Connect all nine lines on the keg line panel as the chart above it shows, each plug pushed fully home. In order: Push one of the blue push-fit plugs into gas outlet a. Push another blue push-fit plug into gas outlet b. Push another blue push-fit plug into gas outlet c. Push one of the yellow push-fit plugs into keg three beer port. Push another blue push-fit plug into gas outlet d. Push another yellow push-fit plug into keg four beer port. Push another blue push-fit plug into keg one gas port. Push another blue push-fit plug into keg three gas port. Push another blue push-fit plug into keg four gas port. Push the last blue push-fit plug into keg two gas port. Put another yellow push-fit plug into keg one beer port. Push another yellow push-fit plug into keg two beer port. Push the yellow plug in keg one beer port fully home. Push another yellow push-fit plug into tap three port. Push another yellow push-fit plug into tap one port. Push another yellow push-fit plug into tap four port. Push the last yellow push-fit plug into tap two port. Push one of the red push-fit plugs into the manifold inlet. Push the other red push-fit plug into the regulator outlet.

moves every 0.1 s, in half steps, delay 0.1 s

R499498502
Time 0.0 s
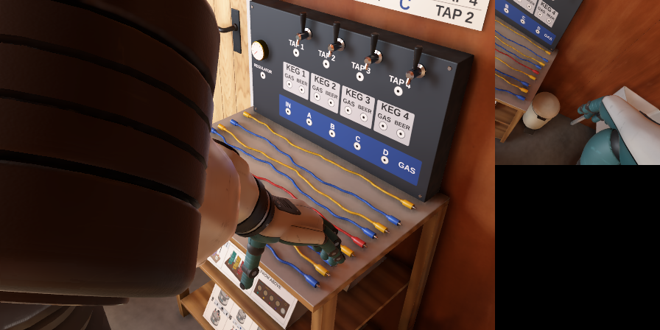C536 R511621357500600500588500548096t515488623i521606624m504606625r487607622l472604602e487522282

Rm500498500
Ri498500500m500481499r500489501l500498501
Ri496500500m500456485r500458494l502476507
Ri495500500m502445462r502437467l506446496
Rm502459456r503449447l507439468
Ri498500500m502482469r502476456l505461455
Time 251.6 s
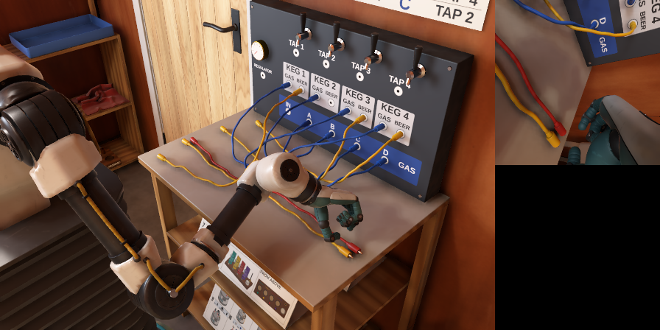C536 R549682428536581454579500561014t517527607i517568608m506544574r490540566l479539559e456665386

R493534492470500478500
R493536492470500478500
R491534492475500480500
R489530491484506488500
R484522490493512496500
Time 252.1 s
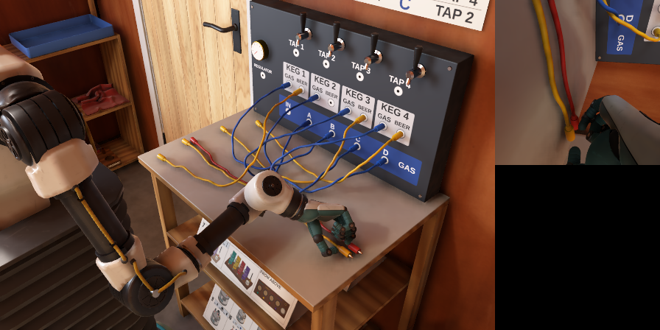C536 R548690425546563438580500560014t517527607i517568608m506544574r490540566l479539559e445670392

R482518489499518498500
R479520487500520500500
R486518488499516502500i500500501
hold
hold
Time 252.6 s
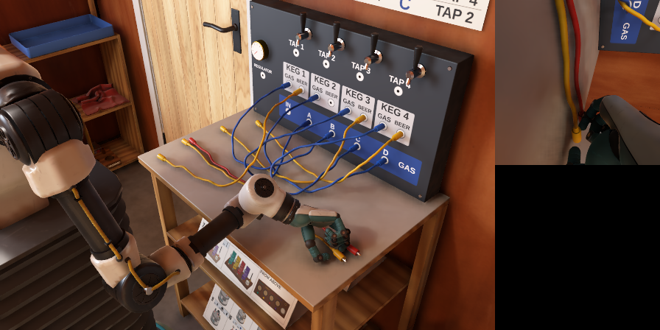C536 R544693423539562433587499550013t516527606i517568608m506544574r490540566l479539559e443671395

hold
hold
Rt502499500
R498500501t502505500i501496501
R499498498
R499496498t501504500i500495500
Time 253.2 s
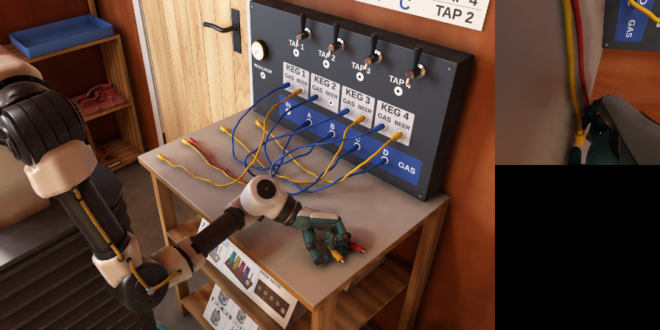C536 R545693423539562432587500550011t517529606i518566608m506544574r490540566l479539559e444671395

Rt500502500i500495500
Ri500495500
Rt500498500i501495500
Rt500496500i501495500
Ri501494500
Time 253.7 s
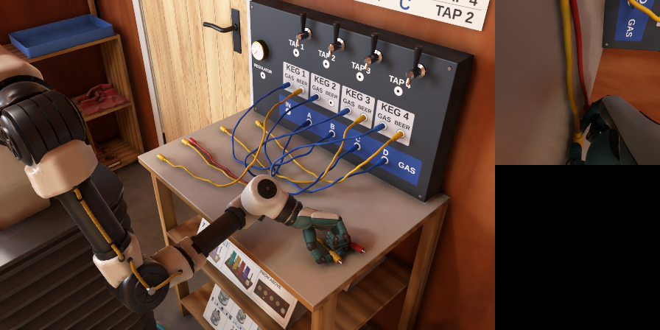C536 R545693423539562432587500549006t517531606i518559608m506544574r490540566l479539559e444671395

hold
Ri500494499
Rt500502500i500498499
Rt501506498i501496497m500500498r500500498l500500499
Rt501509496i502493495m500500497r500500497l501500497
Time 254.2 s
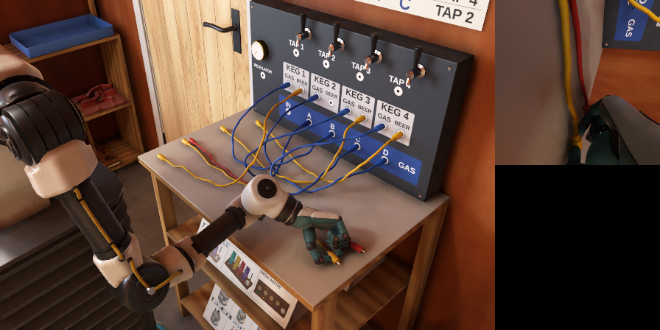C536 R545693423539562432587500549005t517529607i519555608m506544574r490540566l479539559e444671395

Rt501509496i502491495m500500497
R498496501t501509495i502489493m500500497r500500497l501501497
R499480502t501513492i502484489m500500497r500500497l500500498
R499458504502498499500t501514491i503483488m500500497l500500498
R500432513501488498500t500509494i503487492m500500497r500500497l500500498
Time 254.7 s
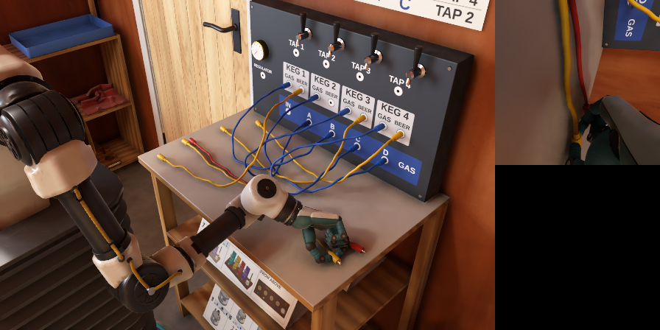C536 R545692422538562432587501549003t518532607i519556608m506544570r491540561l479540556e444671395

R499420523503476497500t499504496i501491495m500500497l500501498
R498416536505464494500m500500497r499501497l500501498
R499418546507456494500t499505495i502490494m500500497l500501498
R500424548507452494500t499507495i502489493l500501498
R502424549509450495500t500509494i503487492m500501498r500501499
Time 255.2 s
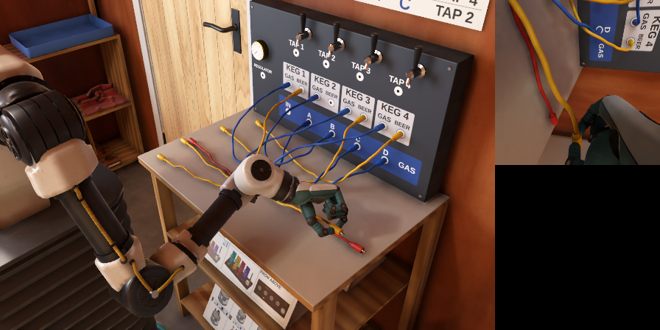C536 R546673431557563447571495570003t518532607i518556609m507544564r490541557l478541552e448669389

R502424549509450495500t499510493i503486491l500501499
R500422550509450495500t500512492i504484490r500501499
R501424552510450497500t500514490i504483488r500501499
R504428553508450498500r500501499
R507434557508450500500
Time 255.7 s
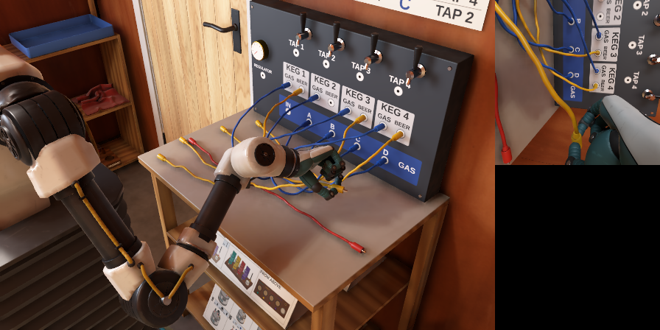C536 R547655444575563479536488592003t518532607i518556609m507545563r490542556l478542551e460660376

R511446557508450500500
R516458560507450502500
R522468565504448501500
R527478567502448501500
R531486570502450501500
